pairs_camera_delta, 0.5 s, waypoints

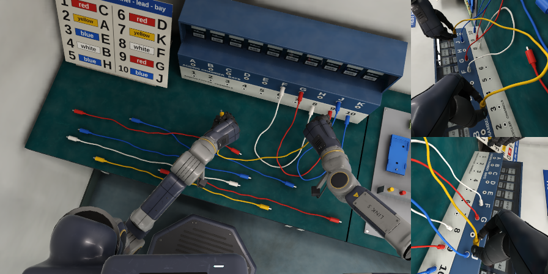R 344 -40 1039, 50 -48 72, -79 -60 15, 2, tips 15 34 124, 16 56 126, 6 45 63, -10 43 56, -21 42 51. L 52 -55 1079, -8 -63 77, -99 13 1, 2, tips 14 -34 125, 16 -57 126, 7 -45 64, -10 -42 57, -22 -41 51. Base. Camera 1148, -1 -28 -96

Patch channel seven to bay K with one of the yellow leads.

R: position x=+70 y=-9 z=+2 rotation rx=-0.2 ry=-4.1 rz=-14.7 grip=-2 thumb thumb_x=+2 thumb_y=+17 thumb_z=-6 index index_x=+3 index_y=-17 index_z=-6 middle middle_x=+0 middle_y=+0 middle_z=+1 ring ring_x=+0 ring_y=+0 ring_z=+0 little little_x=+0 little_y=+0 little_z=+0 | L: position x=+116 y=+42 z=+14 rotation rx=+0.8 ry=+4.3 rz=+15.4 grip=-2 thumb thumb_x=+2 thumb_y=-11 thumb_z=-3 index index_x=+1 index_y=+8 index_z=-3 middle middle_x=+0 middle_y=+0 middle_z=+0 ring ring_x=+0 ring_y=-1 ring_z=-1 little little_x=+0 little_y=+0 little_z=+0 | base forward=+0 left=+0 turn_left=+0.0
